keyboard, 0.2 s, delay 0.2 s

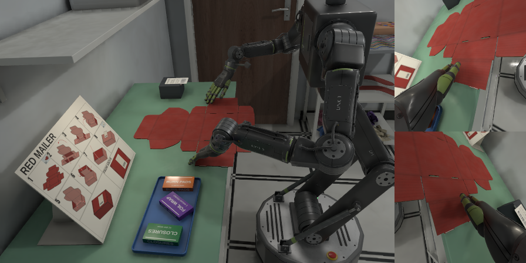R 89 694 1413, 9 99 7, -83 12 -55, 29, tips 56 104 74, 27 144 97, 4 152 104, -18 145 98, -39 121 88. L 8 694 840, 7 99 -11, 61 -13 -79, 30, tips 56 -104 75, 27 -144 97, 4 -155 101, -18 -145 97, -39 -120 89. Base. Camera 1517, -4 53 85, 100 8 0

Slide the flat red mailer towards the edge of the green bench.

R> x2 middle 0 1 -1 L> x1
